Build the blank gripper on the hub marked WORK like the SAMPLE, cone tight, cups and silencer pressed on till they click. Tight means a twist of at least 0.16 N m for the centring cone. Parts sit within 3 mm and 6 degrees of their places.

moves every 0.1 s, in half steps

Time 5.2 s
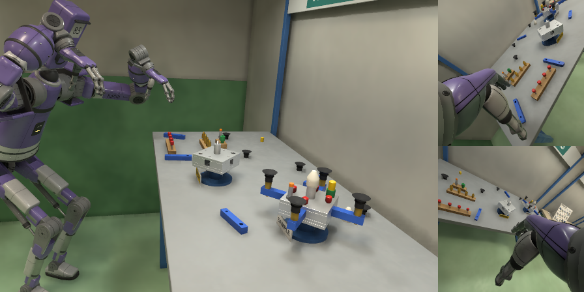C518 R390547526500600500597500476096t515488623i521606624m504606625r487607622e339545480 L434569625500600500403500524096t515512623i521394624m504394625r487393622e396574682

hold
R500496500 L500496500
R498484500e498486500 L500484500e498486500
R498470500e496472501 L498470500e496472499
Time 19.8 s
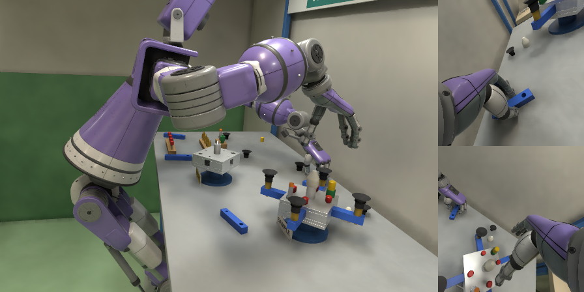C518 R569556438500600500597500523096t515488623i521606624m504606625r487607622e490524384 L592614515500600500433500575016t515470624i524439625m506439625r490460565e519549577

L500484500r500500497
L497468507500494500500i498509497m499509497r500500497
L493454519500482500500t501484495r500500497
L488444535500468500500r500500497
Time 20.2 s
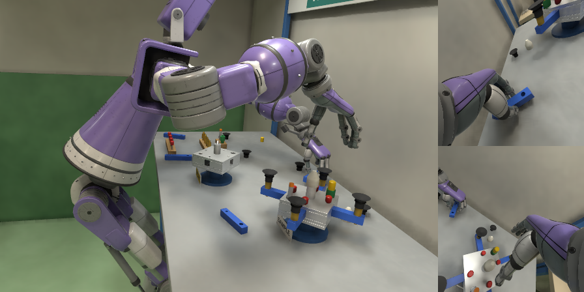C518 R569556438500600500597500523096t515488623i521606624m504606625r487607622e490524384 L591609517500600500429500571015t515469624i523439625m506439625r490460561e519545581

L483442550500454502500
L480446560500444502500r500499497
L479452565500440500500e479460553
L479456565500438500500e478466547
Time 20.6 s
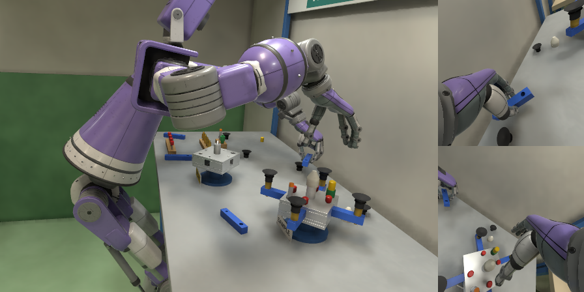C518 R569556438500600500597500523096t515488623i521606624m504606625r487607622e490524384 L588598527500600500410500544015t515469624i523439625m506439625r490459558e515536594

L479460563500438500500r500499498e480474536
L479460567500436502500
L479464567500438502500
L479466565500438502500
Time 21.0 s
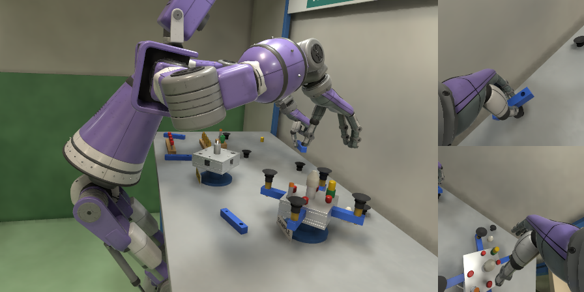C518 R569556438500600500597500523096t515488623i521606624m504606625r487607622e490525384 L583589543500600500400500495015t515469624i523439625m506439625r490458556e511532601

L479470563500440502500
L482472556500446502500e494482509
L484478546500456502500e495482507
L488484535500468502500e498488502
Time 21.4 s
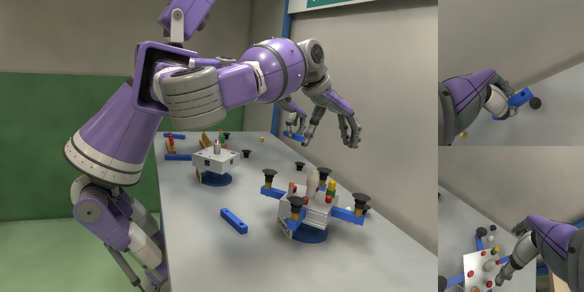C518 R569556438500600500597500523096t515488623i521606624m504606625r487607622e490525384 L579583554500600500408500461015t515469624i523439625m506439625r490458556e508528604

L494490523500478500500
L496496511500488500500
hold
L500500500
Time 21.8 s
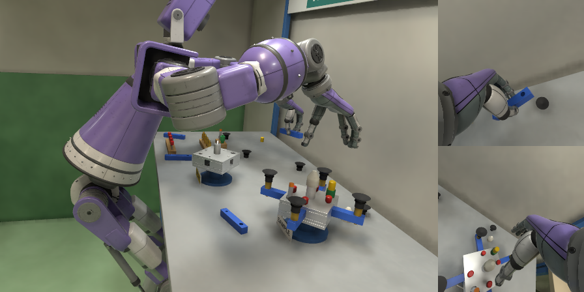C518 R569556438500600500597500523096t515488623i521606624m504606625r487607622e490525384 L578582558500600500415500448015t515469624i523439625m506439625r490458556e508528604

hold
hold
B498499500
B494496500
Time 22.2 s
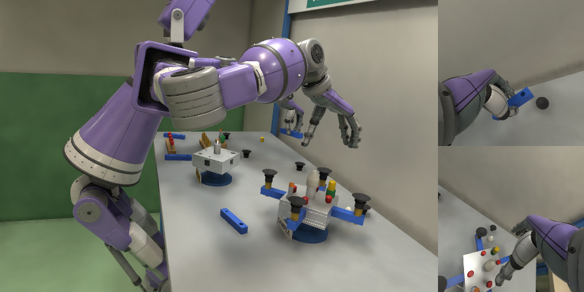C518 R569556438500600500597500523096t515488623i521606624m504606625r487607622e490525384 L578582558500600500415500448015t515469624i523439625m506439625r490458556e508528604

B488491499
B482486499
B476481499
B470476499
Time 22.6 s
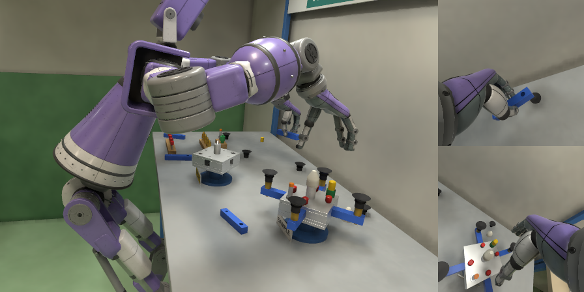C518 R563556431500600500597500523096t515488623i521606624m504606625r487607622e484525377 L572582551500600499414500448015t515469624i523439625m506439625r490458556e502528597

B466473498
Lt500484495r500499500 B461469498
B459467498
B456465498
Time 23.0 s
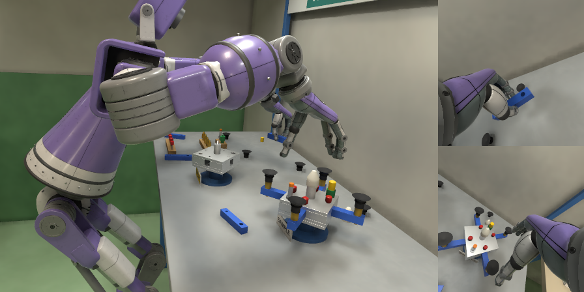C518 R550556414500600500598500522096t515488623i521606624m504606625r487607622e470525361 L560582534500600500414500449015t515469624i523439625m506439626r490457556e490528580

B454464498
B452462498
B451462498
B451462498
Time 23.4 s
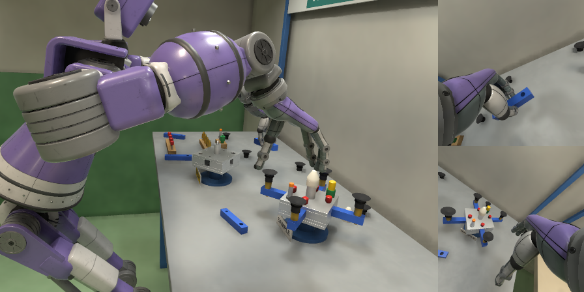C518 R536556396500600500598500522096t515488623i521606624m504606625r487607622e453525341 L546582516500600500414500449015t515469624i523439625m506439626r490457556e475528560

B454464498
B458466498
B460468498
B463471499
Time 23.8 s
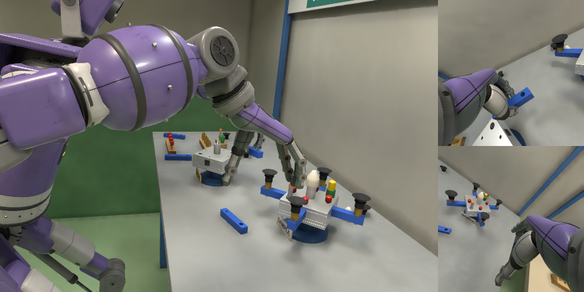C518 R518556374500600500598500521096t515488623i521606624m504606625r487607622e437525322 L529582494500600500414500450015t515469624i523439625m506439626r490457556e460528541

B468475499
B473478499
B478483499
B484487499
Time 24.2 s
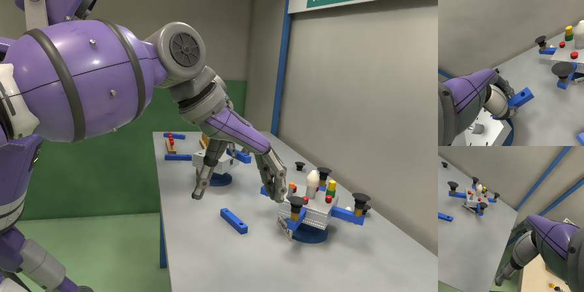C518 R508556362500600500598500521096t515488623i521606624m504606625r487607622e427525310 L519582481500600500413500450015t515469624i523439625m506439626r490457556e451528529

B490492499
hold
hold
hold
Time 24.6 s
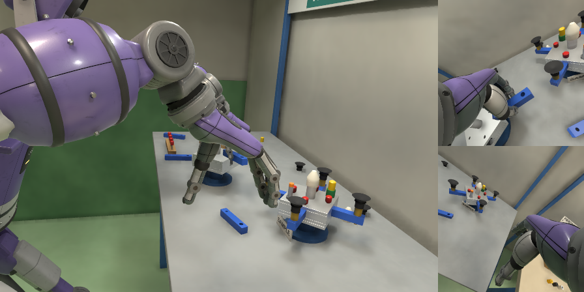C518 R505556359500600500598500521096t515488623i521606624m504606625r487607622e425525307 L517582478500600500413500450015t515469624i523439625m506439626r490457556e449528526

L505500503500496500500
L509500504500492500500
L521504513500486500500
L533508523500480500500
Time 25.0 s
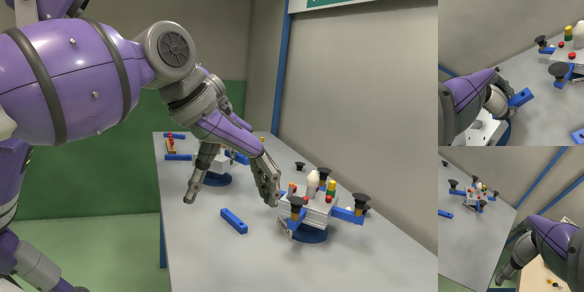C518 R506556359500600500598500521096t515488623i521606624m504606625r487607622e425525307 L519582480500600500415500447015t515469624i523439625m506439626r490457556e450528525

L544512529500472500500
L549516534500468500500
L548524538502466500500
L544530541502466500500
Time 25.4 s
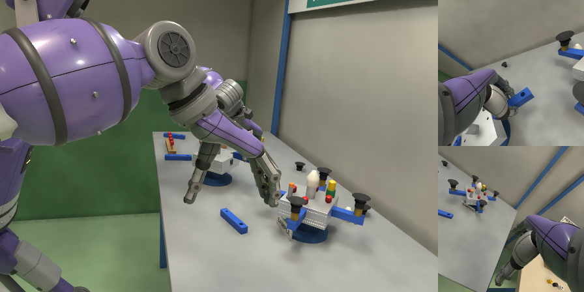C518 R506556359500600500598500521096t515488623i521606624m504606625r487607622e425525307 L529586487499600500431499428015t515469624i523439625m506439626r490457556e454531519

L534540541500468498500e519516468
L519544537500474498500
L503540528502484498500
L493532519
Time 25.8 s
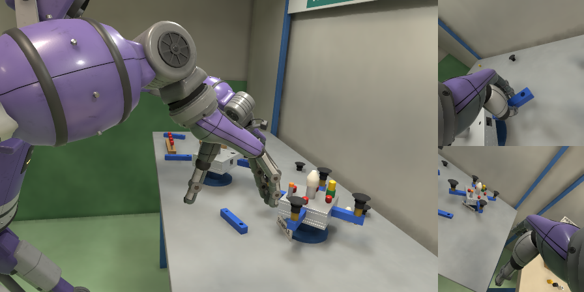C518 R506556359500600500598500521096t515488623i521606624m504606625r487607622e425525307 L534595495500600499445499416015t515469624i523439625m506439626r490457556e456535514

L486518515500498500500
L484506511
L489500506
hold
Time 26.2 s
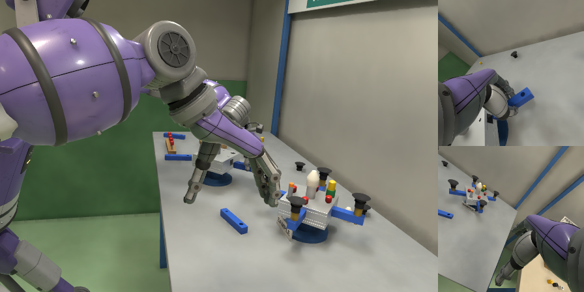C518 R506556359500600500598500521096t515488623i521606624m504606625r487607622e425525307 L531597498500600499446500416015t515469624i523439625m506439626r490457556e455536517

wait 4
L500498498
hold
hold
hold
L500500498502500502500
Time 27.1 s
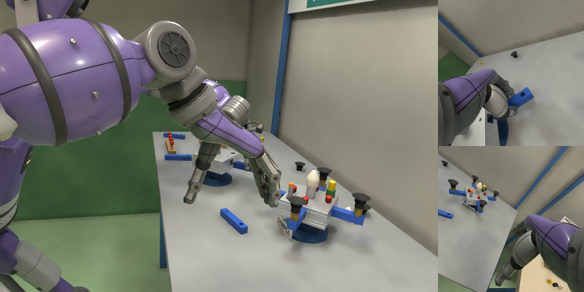C518 R506556359500600500598500521096t515488623i521606624m504606625r487607622e425525307 L531597497500600499446499416015t515469624i523439625m506439626r490457556e455536517

L498498498507500503500
L496498499507502505500
L494498503505500503500
L493498505
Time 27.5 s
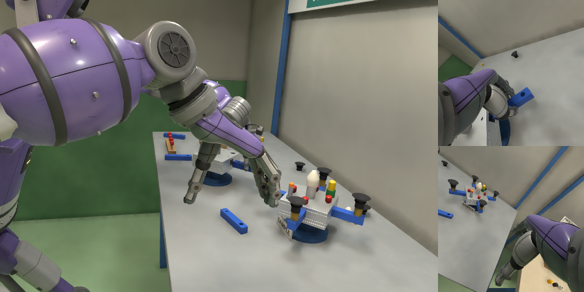C518 R506556359500600500598500521096t515488623i521606624m504606625r487607622e425525307 L531597497497600503445501416015t515469624i523439625m506439626r490457556e455536516

L491498508
L491500508
L491500506
L491500504
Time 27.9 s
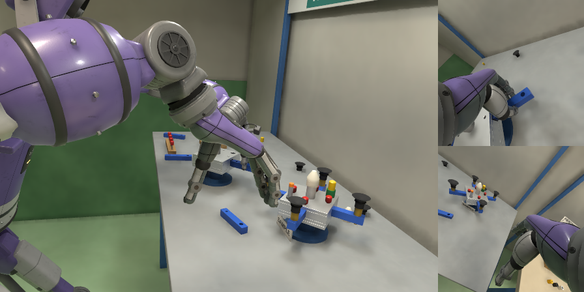C518 R506556359500600500598500521096t515488623i521606624m504606625r487607622e425525307 L529597499498600504446502416015t515469624i523439625m506439626r490457556e454536518

L491498506
L491500508
L491500506
L491500506
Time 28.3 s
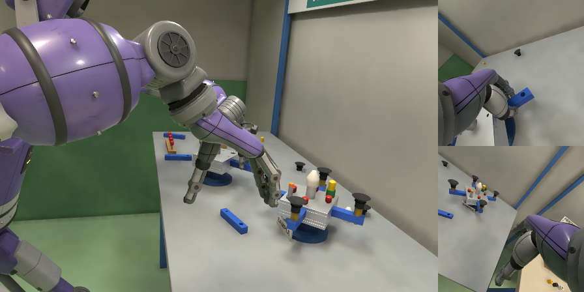C518 R506556359500600500598500521096t515488623i521606624m504606625r487607622e425525307 L527597500498600504446502416015t515469624i523439625m506439626r490457556e453536520

L491498506
L491500506
L491500506
L491500506
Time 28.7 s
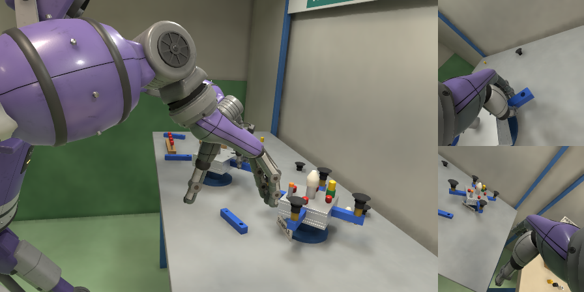C518 R506556359500600500598500521096t515488623i521606624m504606625r487607622e425525307 L525597501498600504446502416015t515469624i523439625m506439626r490457556e451536522

L491500506
L491500506
L491500506
L491500504
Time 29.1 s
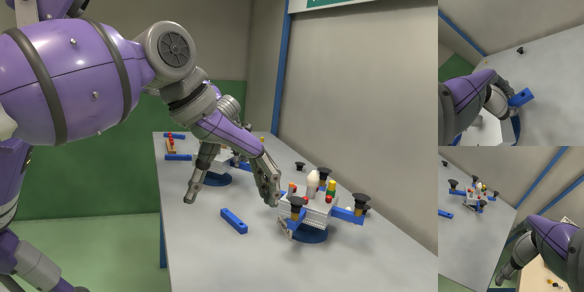C518 R506556359500600500598500521096t515488623i521606624m504606625r487607622e425525307 L523597502498600504446502416015t515469624i523439625m506439626r490457556e450536524

L491500506
L493500505
hold
hold
Lt501488497i500506498m500507497
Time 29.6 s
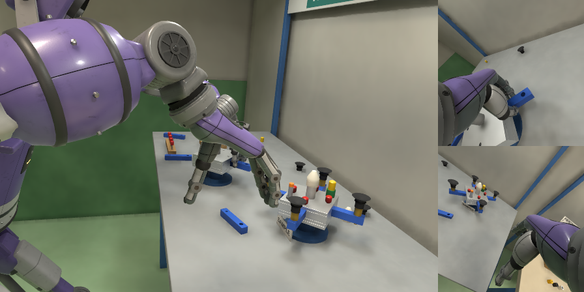C518 R506556359500600500598500521096t515488623i521606624m504606625r487607622e425525307 L522597503498600503446502416015t515469624i523439625m506439626r490457556e449536525

Lt500496499i500502499m500502499
Lt500501500i500499500m500499500
Li499499500m500499500
Lt500501500i499498500m500498500
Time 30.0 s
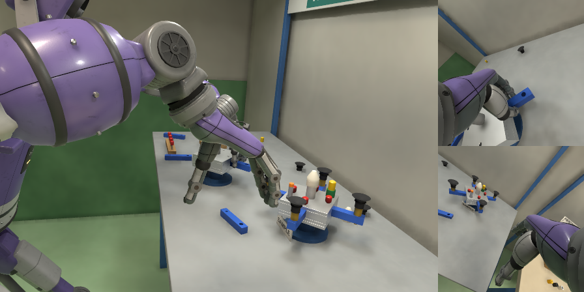C518 R506556359500600500598500521096t515488623i521606624m504606625r487607622e425525307 L521597503497600504446502416019t515471624i523438625m506438626r490457556e449536525

Lt500502500i500498500m500498500
Lt500506500i500494500m500493500r500501502
Lt500508500i500492500m500491500r500501505
Lt500505500i500493500r500503506
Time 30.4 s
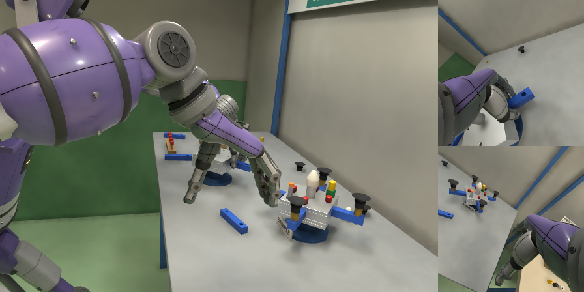C518 R506556359500600500598500521096t515488623i521606624m504606625r487607622e425525307 L521597503497600504446502416033t515478624i523430625m506429626r490458559e449536525

Lr500502506
Lr500501505
hold
L500498500r500500502
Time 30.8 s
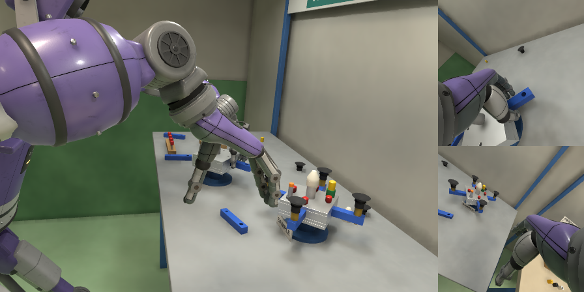C518 R506556359500600500598500521096t515488623i521606624m504606625r487607622e425525307 L521597503497600504446502416036t515479624i523428625m506428626r490460565e449536525

L500488500e500486502
L502472498
L502452498
L502436498
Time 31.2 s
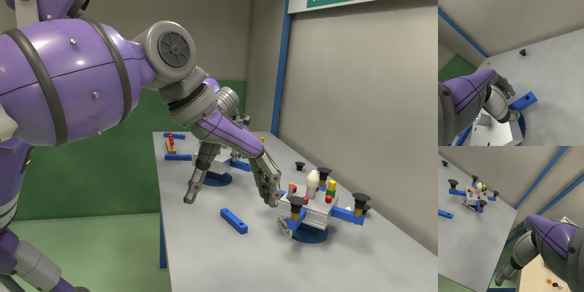C518 R506556359500600500598500521096t515488623i521606624m504606625r487607622e425525307 L522589503498600504446502416036t515479624i523428625m506428626r490460566e449533526

L503416495
L503404491500502500500e502452498
L500398476500506500500e503446493
L497404458500510500500e507448484
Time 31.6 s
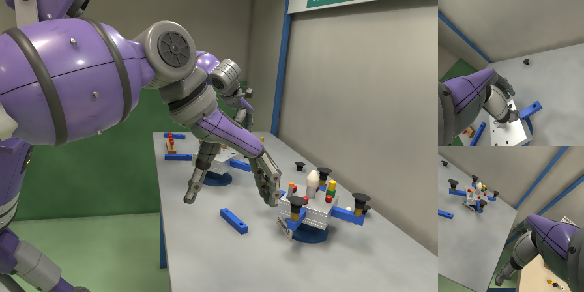C518 R506556359500600500598500521096t515488623i521606624m504606625r487607622e425525307 L522570499498600503444502417036t515479624i523428625m506428626r490460566e449523525

L495412436498514500500
L494420420498516500500
L492436408498520500500
L491448402498522500500
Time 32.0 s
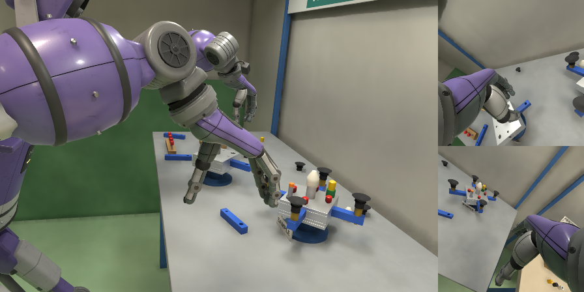C518 R506556359500600500598500521096t515488623i521606624m504606625r487607622e425524307 L520554482499600503433501426036t515479624i523428625m506428626r490460566e453515519

L490466398498522498500e522476453
L491482392498524498500e521472449
L491506394498524500500e521480447
L492530398498522500500e523496447
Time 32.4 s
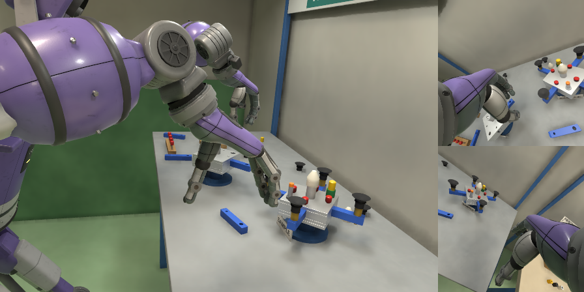C518 R506556359500600500598500521096t515488623i521606624m504606625r487607622e425524307 L518552459499600502421501438036t515479624i523428625m506428626r490460566e457510508

L492558412498520500500e521522458
L492576424498518498500e522538462
L494590444498512498500e516546475
L497602458498508500500e513550479
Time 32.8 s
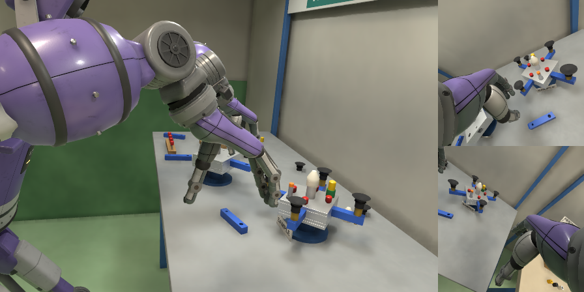C518 R506556359500600500598500521096t515488623i521606624m504606625r487607622e425525307 L517566445500600501415500447036t515479624i523428625m506428626r490460566e462516500

L497610472498506500500e510566486
L499610482
L499610492500502500500
L499608496500502500500
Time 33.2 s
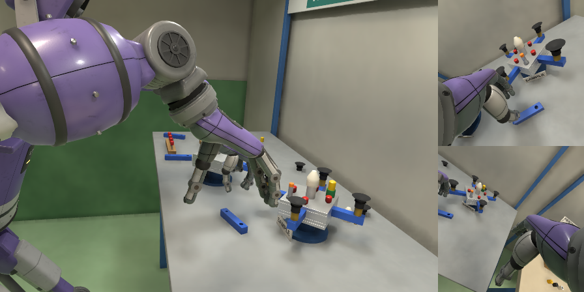C518 R506556359500600500598500521096t515488623i521606624m504606625r487607622e425525307 L516593441499600501414500449036t515479624i523428625m506428626r490460566e463531496

L500592498
L500576500e497538494
L500556502
L500534502
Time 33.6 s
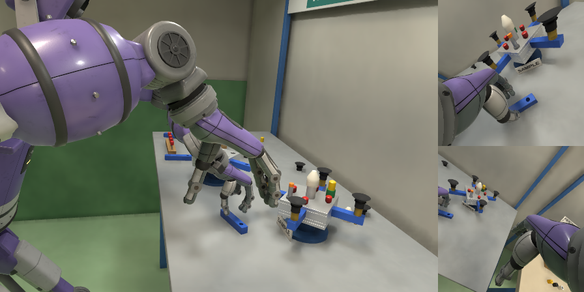C518 R506556359500600500598500521096t515488623i521606624m504606625r487607622e425525307 L517607441499600500414500450036t515479624i523428625m506428626r490460566e463540495

L500514500
hold
hold
L500512500
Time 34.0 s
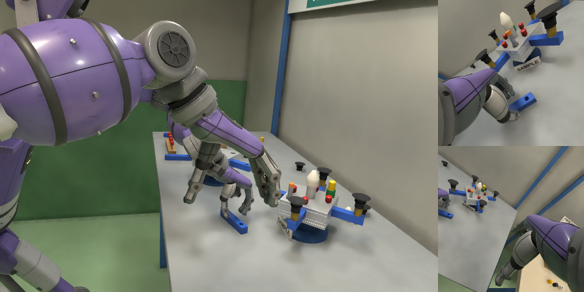C518 R506556359500600500598500521096t515488623i521606624m504606625r487607622e425525307 L517608441500600500414500450036t515479624i523428625m506428626r490460566e463541494

L500524500500500498500
L500530500
L500526500
hold
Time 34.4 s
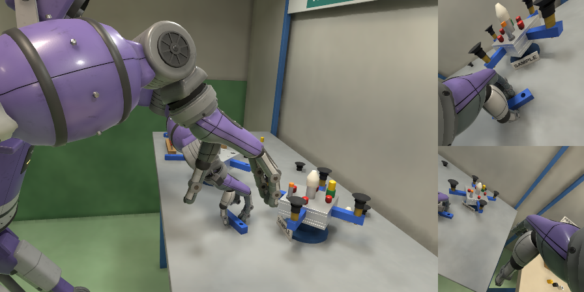C518 R506556359500600500598500521096t515488623i521606624m504606625r487607622e425525307 L516614441500600500414500450036t515479624i523428625m506428626r490460566e462544494

hold
L500500500
hold
Lt500497500i501502500m500504499
Lt500495500i501504500m500506499
Li500505500
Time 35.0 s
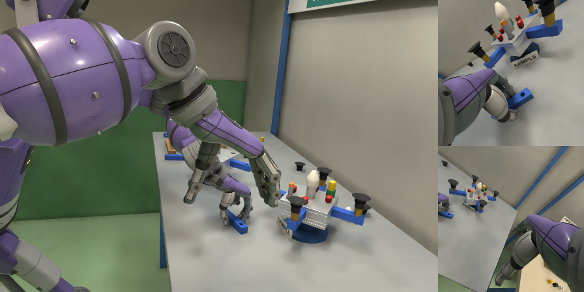C518 R506556359500600500598500521096t515488623i521606624m504606625r487607622e425525307 L516614441500600500414500450033t515477624i524429625m506430625r490460566e462545494

Lt500496500i500505500m500504500
Lt500496500i500505500m500504500
Li500505500m500504500
Lt500496500i500505500m500504500
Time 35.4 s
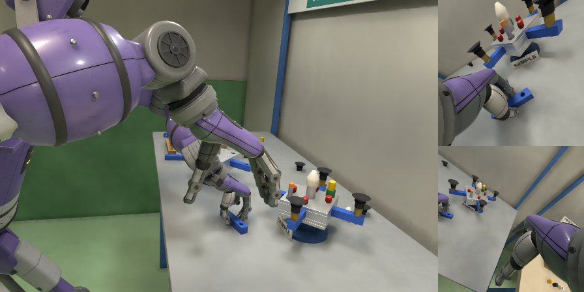C518 R506556359500600500598500521096t515488623i521606624m504606625r487607622e425525307 L516614441500600500414500450020t515471624i524436625m506436625r490460566e462545494

Lt500496500i500505500m500504500
Lt500501500i500501500m501500500
Lt500494498i499503499m500502499
L500500500t501487496i499506498m500505498r500500497
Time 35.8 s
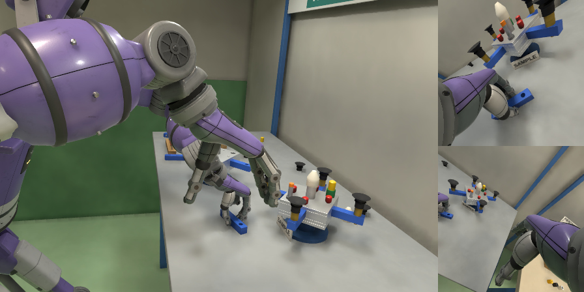C518 R506556359500600500598500521096t515488623i521606624m504606625r487607622e425525307 L516614441500600500414500450018t515471624i524438626m506438625r490460566e462545494

L500492500t502482495i498508497m499507497
L498480502t502484495r500500497
L490464510500508500500t502484495i499509497m500508497r500500497e499472527
L480456522500518500500e493462550
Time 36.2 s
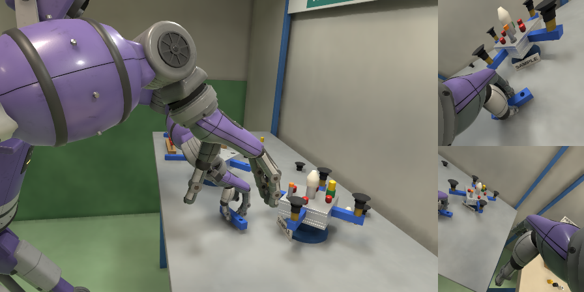C518 R506556359500600500598500521096t515488623i521606624m504606625r487607622e425525307 L516612441500600500413500450015t515469624i523438625m506438625r490460562e462542496

L465452541500532500500t501484495r500500497e480458583
L451454558500546502500r500499497e465458608
L443462567500554502500e447460621
L438468572500556502500e431462622
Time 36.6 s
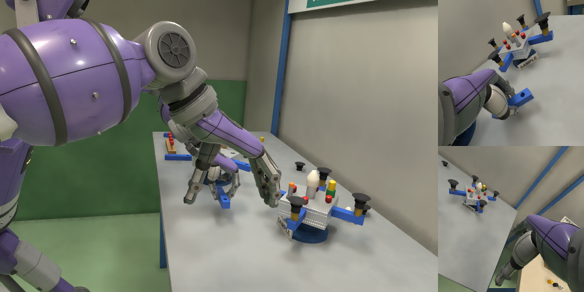C518 R506556359500600500598500521096t515488623i521606624m504606625r487607622e425525307 L506601453501600500402501481015t515469624i524439625m507438625r490459558e455533517

L438474574498556502500t502484495r500499498e419466612
L438478576498558502500e404468611
L440484576500558502500e399470595
L443490577500556502500r500499499e395472582
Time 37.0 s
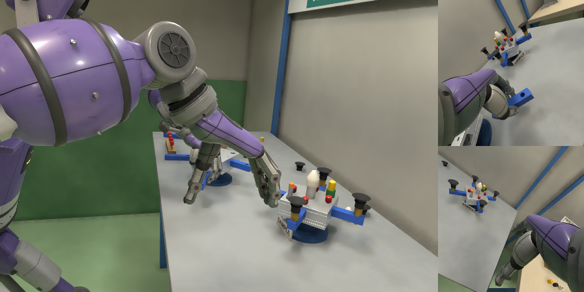C518 R506556359500600500598500521096t515488623i521606624m504606625r487607622e425525307 L495597466500600500401500517015t515469624i524439625m507438625r490458556e436527539

L452492574500550502500
L463498568498542500500
L482504556498530500500
L497508541500516500500
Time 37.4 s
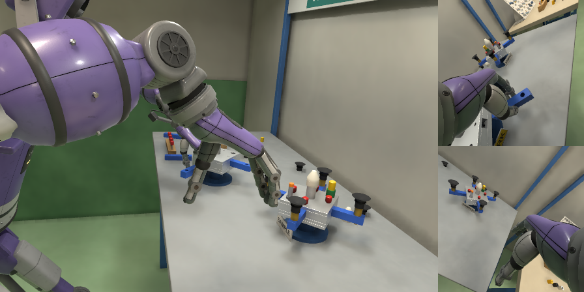C518 R505556359500600500598500521096t515488623i521606624m504606625r487607622e425525307 L485596483500600499414501551015t515469624i524439625m507438625r490457556e418524550

L505508528500508502500
L508504521
L506500511
hold
